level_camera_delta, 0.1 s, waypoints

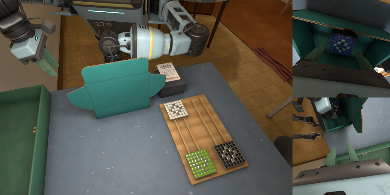R -293 374 387, 20 98 2, 20 -2 -98, 35. L -104 543 432, 7 97 -25, 96 0 27, 100. Base. Camera 1404, 1 81 59, 100 -2 0

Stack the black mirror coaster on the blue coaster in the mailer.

R501500501 L505454504491500497500 B500500500
